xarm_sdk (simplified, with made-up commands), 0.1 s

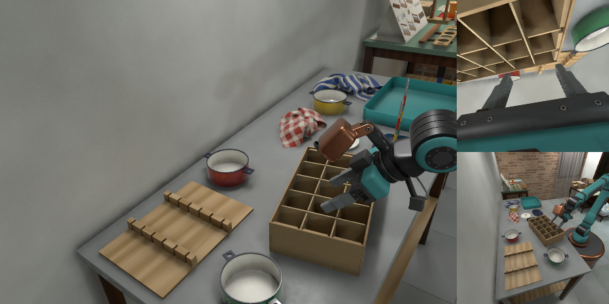R 585 99 149, 71 9 -69, -12 99 0, 75. Camera 425 699 650, 47 -70 -54, -85 -52 -7
arm.set_servo_cartesian([584.9, 98.7, 148.9, 179.9, 46.1, -173.2])
arm.set_gripper_position(583)

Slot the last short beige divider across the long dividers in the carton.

arm.set_servo_cartesian([543.6, 93.3, 190.1, 179.8, 46.0, -173.2])
arm.set_gripper_position(784)
